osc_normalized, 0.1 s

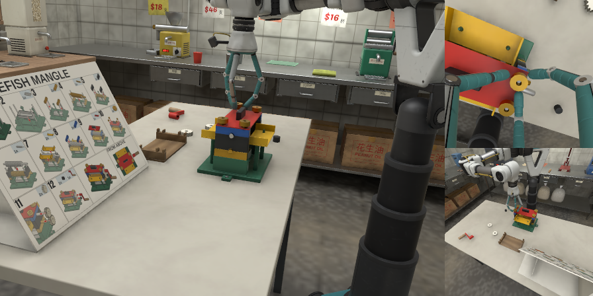R 401 -272 155, 0 0 -100, -68 -74 0, 34, tips 0 -23 199, 20 12 199, -20 11 200. Base. Camera 823 756 413, -33 -88 -34, -94 33 6

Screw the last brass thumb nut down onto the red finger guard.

[-0.005, 0.000, -0.001, 0.000, 0.000, 0.336, 0.61, 0.000, 0.000, 0.000, 0.000, 0.000, 0.000, 0.000, 0.000, 0.000, 0.000, 0.000, 0.000]
